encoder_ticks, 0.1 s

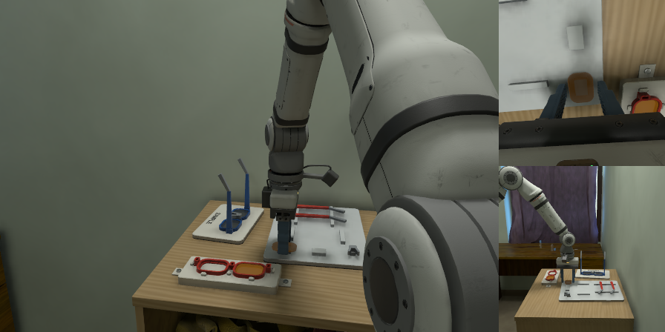R joints 24 42 103 0 35 -72, 551 -222 932, 0 0 -100, -74 67 0, 46. Torso joints 597. Base. Camera -61 241 1310, 82 -51 -27, -53 -85 0
2324,2530,3219,2045,2445,1228,46,597,0,0,2048

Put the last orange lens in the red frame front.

2325,2530,3217,2045,2446,1227,31,597,0,0,2048
